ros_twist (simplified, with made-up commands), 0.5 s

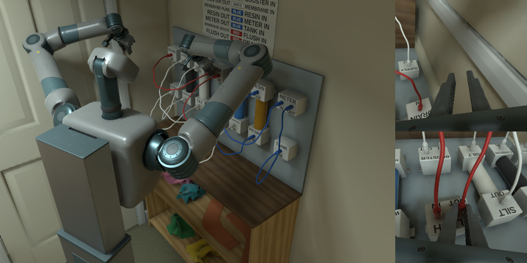R 710 18 439, 71 5 -71, 32 87 37, 14. L 643 467 494, 61 37 -70, -12 92 38, 24. Base. Camera -621 -749 1042, 72 46 -52, 52 -85 -2

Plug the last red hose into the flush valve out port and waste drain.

right_twist: {linear: {x: 0.003, y: -0.003, z: 0.001}, angular: {x: 0.00, y: 0.00, z: -0.01}}
right_gripper: {position: 0.029}
left_twist: {linear: {x: -0.001, y: 0.001, z: 0.000}, angular: {x: 0.00, y: 0.00, z: 0.00}}
left_gripper: {position: 0.024}
cmd_vel: {linear: {x: -0.001, y: 0.000}, angular: {z: 0.002}}
